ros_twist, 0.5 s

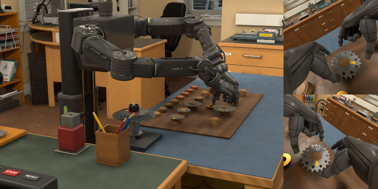R 637 -88 68, -12 32 -94, 94 34 0, 49, tips 13 -3 104, 12 82 106, 5 37 62, -8 34 55, -18 33 50. L 629 -18 65, -2 -33 -94, -100 7 0, 48, tips 12 2 105, 13 -81 105, 5 -36 62, -8 -34 55, -18 -33 50. Base. Camera 1077 -1746 557, -42 87 -26, 90 43 -1

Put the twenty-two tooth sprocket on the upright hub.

right_twist: {linear: {x: 0.000, y: 0.001, z: -0.003}, angular: {x: 0.00, y: 0.01, z: -0.01}}
right_gripper: {position: 0.049}
right_thumb: {thumb_x: 0.000, thumb_y: 0.000, thumb_z: 0.000}
right_index: {index_x: 0.000, index_y: 0.000, index_z: 0.000}
right_middle: {middle_x: 0.000, middle_y: 0.000, middle_z: 0.000}
right_ring: {ring_x: 0.000, ring_y: 0.000, ring_z: 0.000}
right_little: {little_x: 0.000, little_y: 0.000, little_z: 0.000}
left_twist: {linear: {x: -0.001, y: 0.001, z: -0.002}, angular: {x: 0.00, y: 0.00, z: 0.00}}
left_gripper: {position: 0.049}
left_thumb: {thumb_x: 0.000, thumb_y: 0.000, thumb_z: 0.000}
left_index: {index_x: 0.000, index_y: 0.000, index_z: 0.000}
left_middle: {middle_x: 0.000, middle_y: 0.000, middle_z: 0.000}
left_ring: {ring_x: 0.000, ring_y: 0.000, ring_z: 0.000}
left_little: {little_x: 0.000, little_y: 0.000, little_z: 0.000}
cmd_vel: {linear: {x: 0.000, y: 0.000}, angular: {z: 0.000}}
